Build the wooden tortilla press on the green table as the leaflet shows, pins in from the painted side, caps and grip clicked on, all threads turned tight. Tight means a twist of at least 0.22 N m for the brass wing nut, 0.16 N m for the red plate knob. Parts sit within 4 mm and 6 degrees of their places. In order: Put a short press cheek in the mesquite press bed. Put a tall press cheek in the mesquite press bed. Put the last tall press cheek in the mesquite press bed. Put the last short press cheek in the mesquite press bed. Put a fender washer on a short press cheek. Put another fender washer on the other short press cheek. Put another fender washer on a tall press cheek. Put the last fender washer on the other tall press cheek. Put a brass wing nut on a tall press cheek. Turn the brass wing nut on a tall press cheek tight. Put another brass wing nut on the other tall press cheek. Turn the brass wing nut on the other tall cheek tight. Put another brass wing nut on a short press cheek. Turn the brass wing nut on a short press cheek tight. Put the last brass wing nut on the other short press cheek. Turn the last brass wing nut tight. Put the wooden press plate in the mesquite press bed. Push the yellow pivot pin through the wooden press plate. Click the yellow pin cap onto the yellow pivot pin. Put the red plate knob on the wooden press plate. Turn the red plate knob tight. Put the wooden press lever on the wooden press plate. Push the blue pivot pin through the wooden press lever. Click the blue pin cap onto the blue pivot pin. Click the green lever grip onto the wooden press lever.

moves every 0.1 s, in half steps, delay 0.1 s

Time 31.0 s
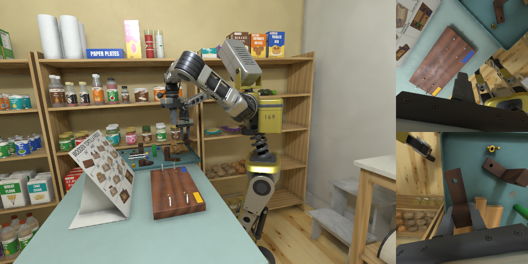C511 R475583591500600500413500450030e532507630 L469544504500600500574500567000e495483437

B500500511
L500500500 B499500520
B499500528
R499500497 L501500498 B499500536
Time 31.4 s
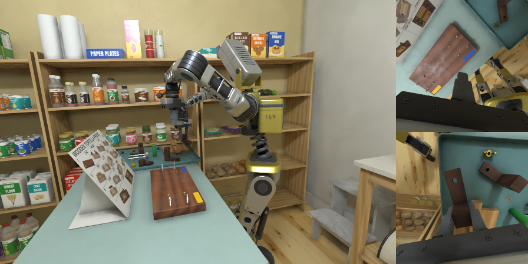C511 R473584587500600500416500446030e529507629 L470544500500600499571500570000e497483435

B499500543
B499500550
B499500557
B499500563
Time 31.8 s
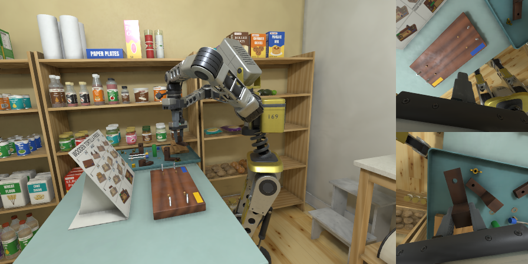C511 R465584572500600500424500436030e516507622 L474544486500600500561500579000e509483425

L500500497 B498500568
B498500573
B498500577
R500500497 B498500580
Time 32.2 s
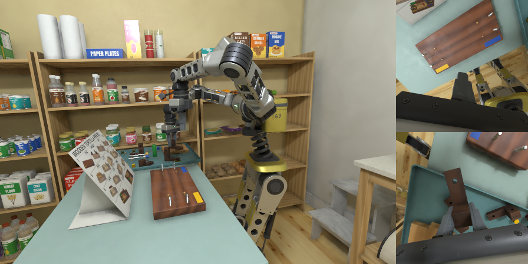C511 R458584548500600500439500421030e498507608 L485544465500600500543500590000e530484414

R499500498 B498500582
L501500502500498500500 B498499584
B498499585
L500500500500500500500 B498500584
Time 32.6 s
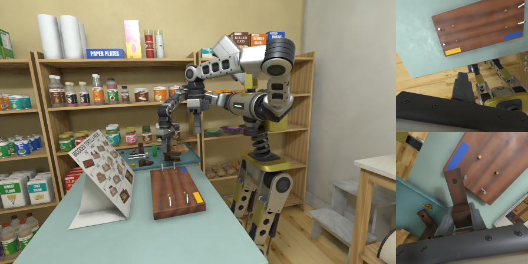C511 R455584518500600500460500408030e480507586 L502544445500600500519500598000e558484406

B498500583
B498500582
B498500580
L500498502 B498500576
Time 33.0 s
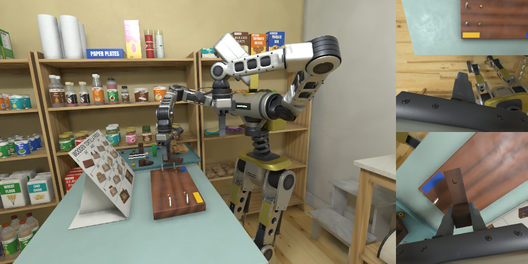C511 R460584488500600500483500401030e468507560 L524544429500600500495500600000e588484405

B498500571
B498500566
B498500561
B499500556
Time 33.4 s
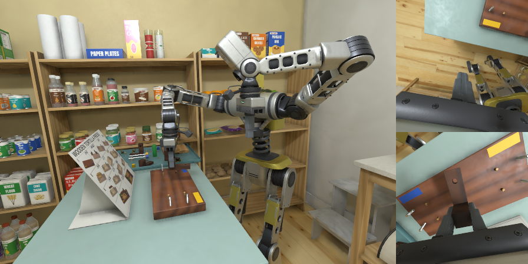C511 R471584465500600500504500400030e462507536 L545544420500600500474500597000e613484410

R500500502 B499500549
L498500500 B499500541
B499500534
B500500526
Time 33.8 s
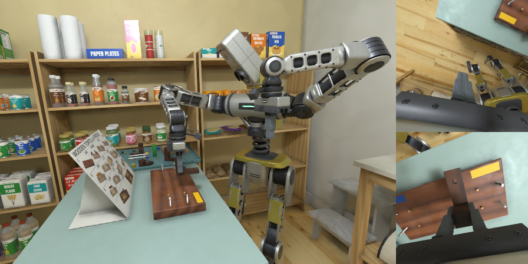C511 R480584451500600500518500402030e462507519 L559544416500600500461500592000e630484417

B500500518
R498500501 L498502501 B500500509
L498500501
hold
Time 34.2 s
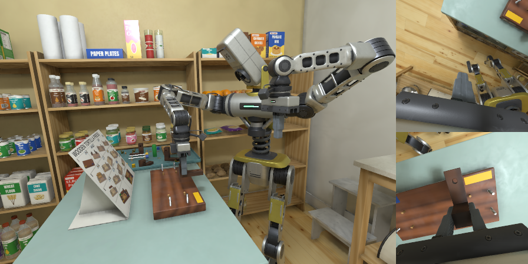C511 R483584447500600500522500403030e462507513 L564544416500600500457500590000e636484420

hold
hold
R495500497500516500500
R490500491500532500500
